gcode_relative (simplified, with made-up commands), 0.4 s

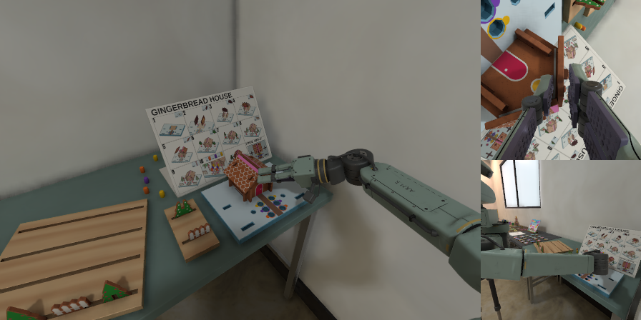R 716 -209 121, 49 78 -38, -21 54 82, 17. Base. Camera 242 -20 539, 80 -19 -57, -23 -97 0

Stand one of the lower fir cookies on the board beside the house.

G91 G1 X-11.9 Y37.0 Z33.2 A-8.0 B-6.8 C5.3 S17.1
